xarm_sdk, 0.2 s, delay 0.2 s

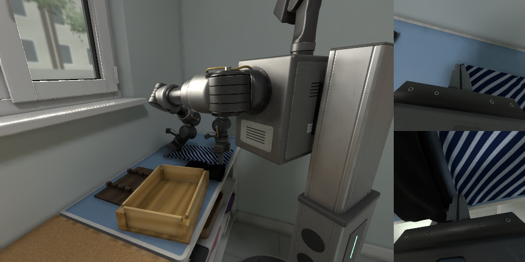R 380 39 18, 0 0 -100, 61 -80 0, 2. L 643 238 20, 56 42 -71, 60 -80 0, 2. Base. Camera -296 565 456, 83 -48 -29, -50 -86 -2
right.set_servo_cartesian([380.0, 38.8, 17.7, 179.8, -0.1, 37.3])
right.set_gripper_position(19)
left.set_servo_cartesian([642.6, 238.0, 20.4, 179.7, -44.7, 37.4])
left.set_gripper_position(15)
base.move(0.0, 0.0, 0.0)

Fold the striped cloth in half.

right.set_servo_cartesian([389.1, 27.1, 35.1, 180.1, 0.3, 37.8])
right.set_gripper_position(1)
left.set_servo_cartesian([651.5, 228.2, 37.5, 180.2, -45.0, 37.6])
left.set_gripper_position(1)
base.move(-0.1, 0.0, 0.0)
